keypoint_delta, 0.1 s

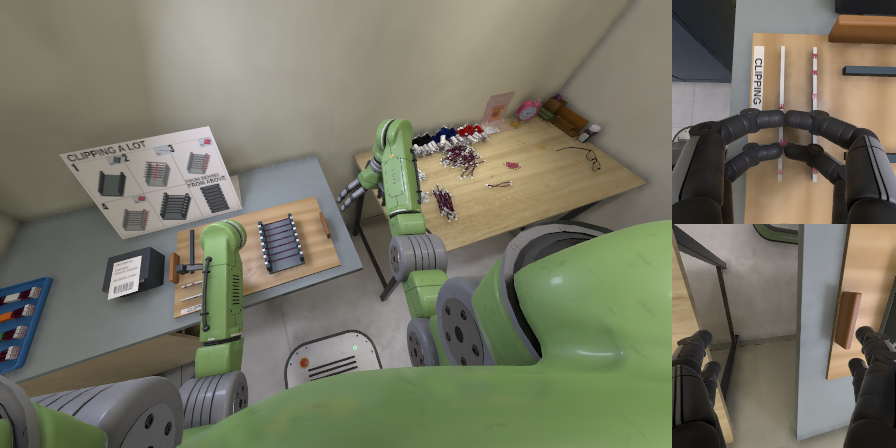R 90 606 468, -23 97 -8, -92 -24 -32, 126, tips 19 -78 144, 18 79 144, -18 78 144, -18 -78 144. L -365 665 201, -46 88 -15, -32 0 95, 0, tips 18 7 130, 18 -7 130, -18 -9 131, -18 8 131. Base. Camera 712, 0 85 53, 100 0 0

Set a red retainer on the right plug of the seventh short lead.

R500500500t500501501i500500500m500500501r500500500 L533484525498499500497499500t500498499i500503498m500503498r500497498 B500500500
